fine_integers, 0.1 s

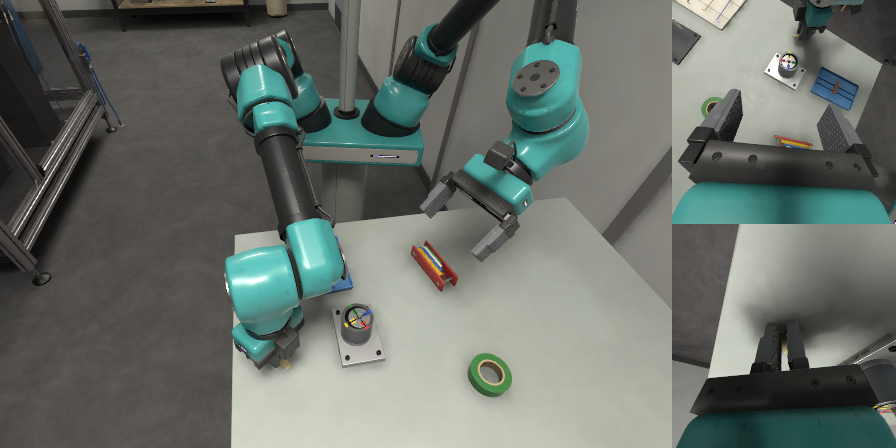R 828 -99 862, 0 0 -100, -80 60 0, 11. L 712 168 1048, 44 -63 -64, -82 -57 -1, 94. Camera 1094 2 1431, -70 -2 -71, -4 100 2
82802,-9882,86205,-13963,28125,-48,1122,71196,16794,104762,22427,-11884,10615,9400

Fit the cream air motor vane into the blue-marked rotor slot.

82697,-9796,87905,-13908,28018,-3,882,71206,16791,104757,22427,-11884,10614,9400
